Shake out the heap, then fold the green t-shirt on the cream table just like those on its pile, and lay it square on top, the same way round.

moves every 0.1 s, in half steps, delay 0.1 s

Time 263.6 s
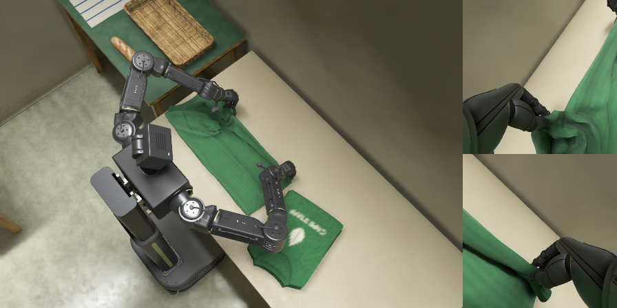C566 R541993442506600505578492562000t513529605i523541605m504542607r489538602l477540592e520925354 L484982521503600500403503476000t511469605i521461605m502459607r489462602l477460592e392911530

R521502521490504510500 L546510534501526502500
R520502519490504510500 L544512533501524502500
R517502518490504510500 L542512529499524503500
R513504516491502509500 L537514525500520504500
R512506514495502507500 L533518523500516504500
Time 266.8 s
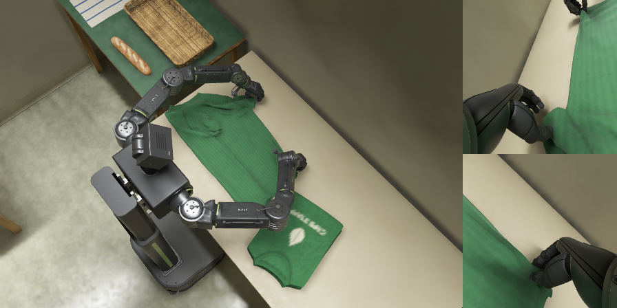C566 R550999451486599490579517559000t513529605i522540605m504542607r489538602l477540592e522926372 L506994536492600501401492515033t513483604i518437605m503438605r489437602l477435592e418928521

L496462497e504476503
L496464500500494500500
L489468501501484497500
L480472509501476497500
L469474518501470497500
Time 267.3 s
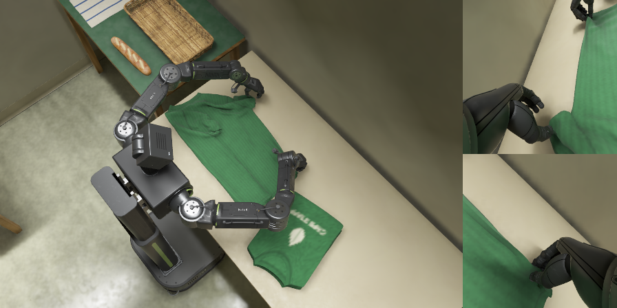C566 R550999451486599490579517559000t513529605i522540605m504542607r489538602l477540592e522926372 L504987537493600501401493507034t513483604i518437605m503437605r489437602l477435592e415921523

L456474524501470497500
L449474528500470496500
L441476530500470496500
L438478532500470496500e445464517
L439480534500470496500
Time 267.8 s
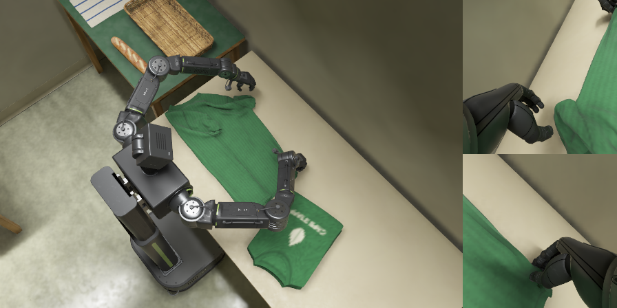C566 R550999451486599490579517559000t513529605i522540605m504542607r489538602l477540592e522926372 L494982544496600500401496483034t513483604i518437605m503437605r489437602l477435592e403913528

L441482533500470496500
L444484531501470497500e449490510
L449486528501470497500e455498509
L458488523501468497500
L469490515501468497500
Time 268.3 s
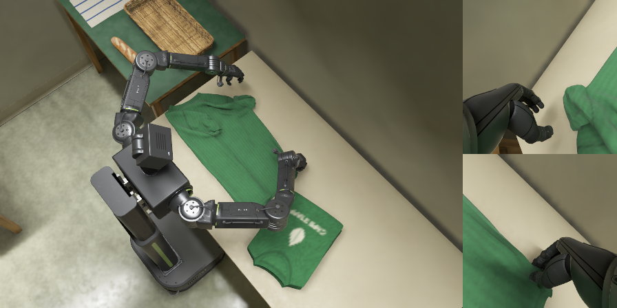C566 R550999451486599490579517559000t513529605i522540605m504542607r489538602l477540592e522926372 L482978551499600500408499461034t513483604i518437605m503437605r489437602l477435592e391909530

L482494508501474497500
L490496503
hold
hold
hold
L501506493500490500500t500499500i500502500m500502500r501502500l500502500
